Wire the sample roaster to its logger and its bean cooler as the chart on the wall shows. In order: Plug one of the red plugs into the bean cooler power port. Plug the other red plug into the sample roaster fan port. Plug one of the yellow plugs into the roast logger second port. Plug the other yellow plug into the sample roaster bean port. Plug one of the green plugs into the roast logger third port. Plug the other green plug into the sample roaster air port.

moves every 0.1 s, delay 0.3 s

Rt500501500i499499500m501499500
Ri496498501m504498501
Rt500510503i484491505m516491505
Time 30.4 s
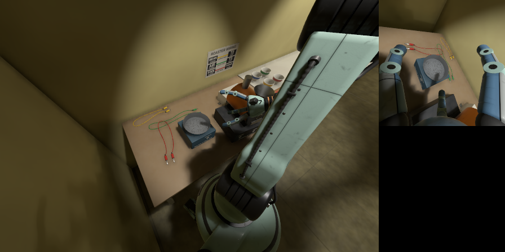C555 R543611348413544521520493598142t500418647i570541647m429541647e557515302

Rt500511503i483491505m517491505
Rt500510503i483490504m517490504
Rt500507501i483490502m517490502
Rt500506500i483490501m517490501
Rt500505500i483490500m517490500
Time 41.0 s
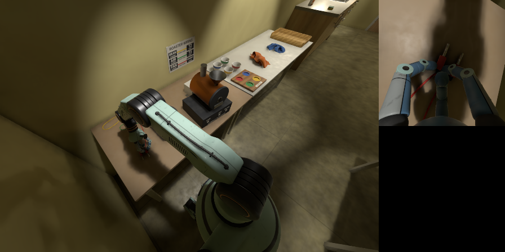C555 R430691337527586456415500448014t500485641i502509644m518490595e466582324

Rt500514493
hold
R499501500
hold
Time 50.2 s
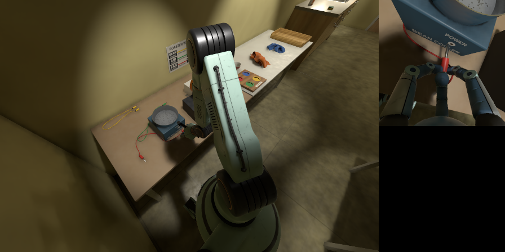C555 R494680362465583544581503559013t500493639i504517646m518490595e511541334

R499502500499504497500
hold
R500499500500501500500
hold
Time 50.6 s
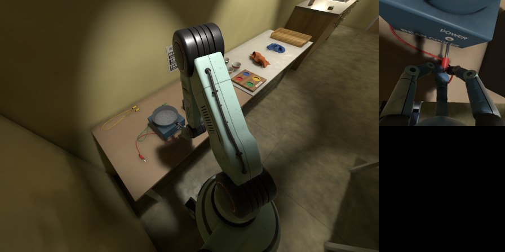C555 R494682362477587544588500547013t500493639i504517646m518490595e506541331

hold
R498500502498501498500
R497500503496503495500
R496499503495503495500
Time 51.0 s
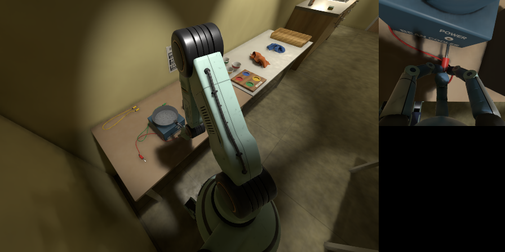C555 R494682362477587544589500546014t500493639i504517646m518490595e506540331

R496499502495503496500
hold
hold
hold
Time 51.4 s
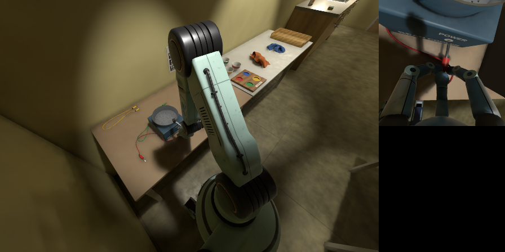C555 R492681363485591539591497542014t500493639i504517646m518490595e504538328

R500500500502498501500
R500500499505496504500
R501500499505496505500
R501500500504497504500
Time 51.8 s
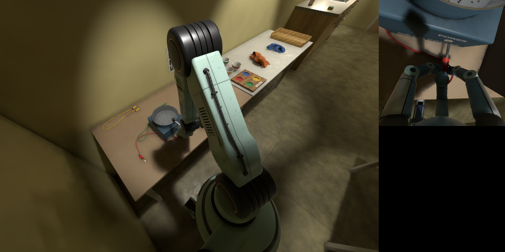C555 R492681363485591539590497543014t500493639i503517646m518490595e504538328

R500500499
hold
hold
hold
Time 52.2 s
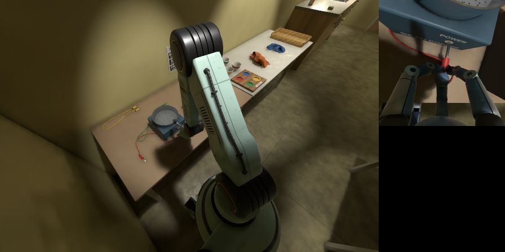C555 R492681362478587544588499547014t500493639i503517646m518490595e505540330

R500501501500499500500
R499501502500498500500
R498500502
R498500502
R497500503
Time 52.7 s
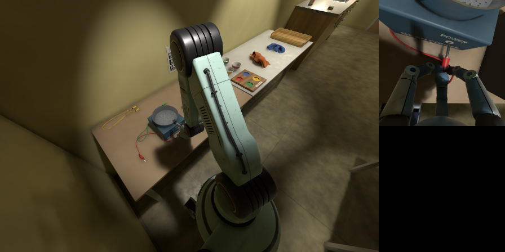C555 R492682363477587543588499548014t500493639i503517646m518490595e505540330

R496500504
R496500505
R496500505
hold
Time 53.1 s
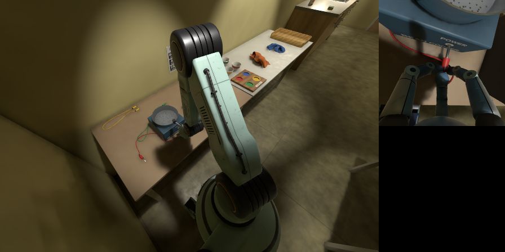C555 R491682364477587543587499549014t500493639i503517646m518490595e505540330

hold
R499500501
hold
R499500501501500500500
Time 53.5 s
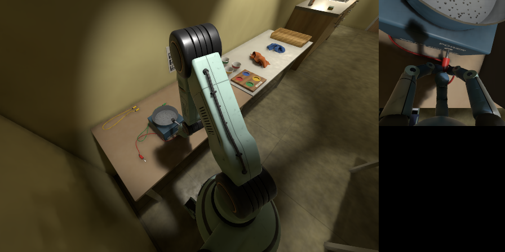C555 R490682365477587543587499549014t500493639i503518646m518490595e504540330

R499500502503500498500
R498501502504500496500
R497501502505500495500
R497500502506500494500
R497500502506500494500
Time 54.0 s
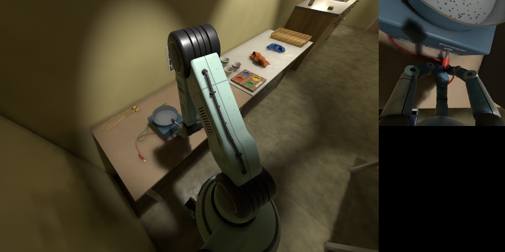C555 R489682365480586546587495549014t500493639i504518646m518490595e502541330

R498501502505500495500
R499501502503500497500
hold
R499500501501500499500
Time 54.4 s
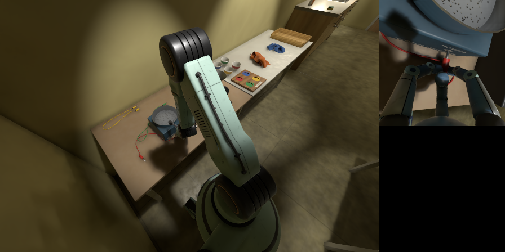C555 R489682366487584552586484548014t500493638i503518646m518490595e498542328

hold
hold
R499499503495501506500
R499499504490501511500
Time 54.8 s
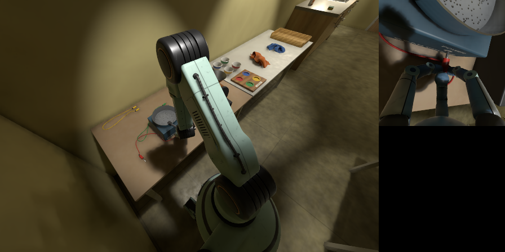C555 R489682366488584554586482548014t500493638i503518646m518490595e497543328

R500499504488500513500
R500499504488500513500
R501499504488500513500
R501499504488500513500
